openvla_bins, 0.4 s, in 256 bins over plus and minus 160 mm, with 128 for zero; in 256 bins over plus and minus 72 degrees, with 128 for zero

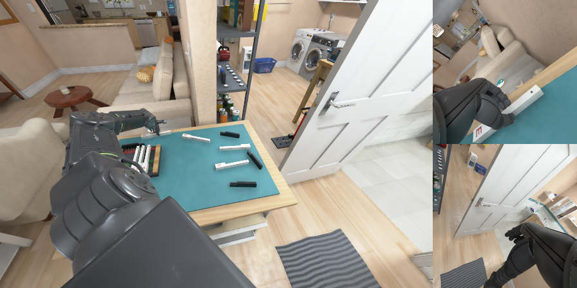R 473 -72 98, 0 70 72, 67 -54 52, 81, tips 13 -10 103, 18 89 104, 3 90 105, -11 90 102, -24 88 86. L -352 -69 873, 0 70 72, 33 68 -66, 16, tips 13 -25 105, 18 -52 106, 3 -54 106, -10 -54 102, -23 -56 92. Base. Head 42 46. Camera 1433, 0 -69 -72

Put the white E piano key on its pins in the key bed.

128 128 128 128 128 128 255 128 128 128 128 128 128 128 128 128 128 128 128 128 128 128 128 128 128 128 128 128 0 128 129 128 128 130 128 128 134 128 128 133 128 128 133 128 128 128 128 128 128
